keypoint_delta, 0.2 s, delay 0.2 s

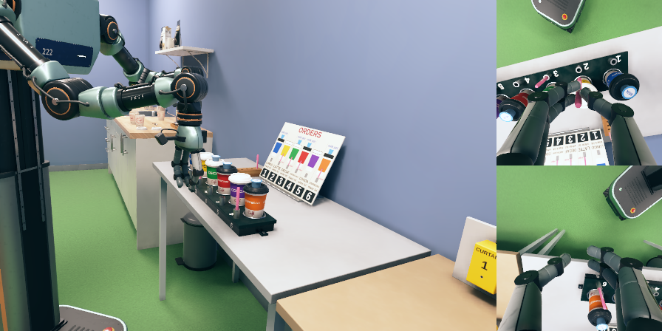R -134 256 795, 0 100 0, -61 0 79, 24, tips 0 -21 146, 12 20 146, -12 20 147. L -229 221 1392, 0 100 0, -20 0 98, 1, tips 0 10 146, 12 -6 146, -12 -11 147. Base. Camera 459, 2 24 97, 100 -7 0

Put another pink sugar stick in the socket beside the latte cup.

R501500500497500504503500497t500500500i500500500m500500500 L499570500500500495498500504t500497499i500500500m500504498 B500500500
